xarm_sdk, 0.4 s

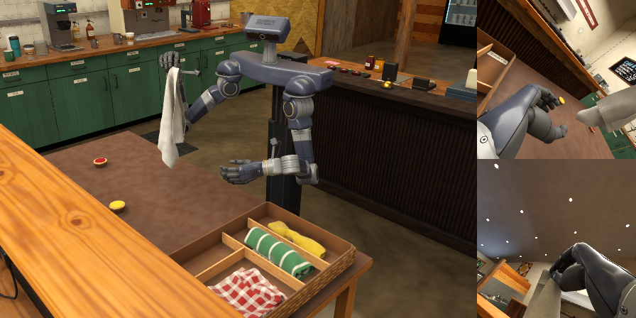R 486 -86 551, 64 76 -10, 6 8 99, 0, tips 14 47 121, 22 52 125, 3 54 125, -13 48 122, -28 50 109. L 455 180 221, 12 -98 -14, -99 -13 9, 42, tips 15 -19 124, 21 -76 125, 4 -76 125, -13 -75 122, -27 -77 110. Base. Camera 1449 1241 964, -63 -64 -44, -71 70 0
right.set_servo_cartesian([486.5, -86.2, 551.4, 95.8, 0.1, 139.7])
right.set_gripper_position(0)
right.move_thumb(14.5, 47.2, 121.3)
right.move_index(22.0, 52.2, 124.9)
right.move_middle(3.1, 54.5, 125.1)
right.move_ring(-12.6, 48.4, 121.5)
right.move_little(-27.8, 50.0, 109.3)
left.set_servo_cartesian([455.5, 179.5, 220.6, 147.2, -80.7, -50.1])
left.set_gripper_position(370)
left.move_thumb(15.2, -19.5, 124.3)
left.move_index(20.6, -76.4, 125.3)
left.move_middle(3.7, -76.1, 125.4)
left.move_ring(-12.6, -75.5, 121.8)
left.move_little(-27.3, -77.1, 109.6)
base.move(0.0, 0.0, 0.0)

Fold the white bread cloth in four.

right.set_servo_cartesian([487.0, -85.9, 551.2, 95.8, 0.1, 139.7])
right.move_thumb(18.2, 65.5, 112.2)
right.move_index(19.5, 39.4, 118.9)
right.move_middle(4.3, 45.7, 121.0)
right.move_ring(-12.6, 48.3, 121.5)
right.move_little(-27.7, 50.0, 109.3)
left.set_servo_cartesian([469.4, 163.8, 221.5, 90.9, -72.6, -0.8])
left.set_gripper_position(344)
left.move_thumb(15.2, -19.8, 124.1)
left.move_index(20.6, -73.7, 125.0)
left.move_middle(3.7, -73.1, 125.4)
left.move_ring(-12.6, -74.4, 121.7)
left.move_little(-27.2, -76.2, 109.6)
base.move(0.0, -0.2, 0.0)
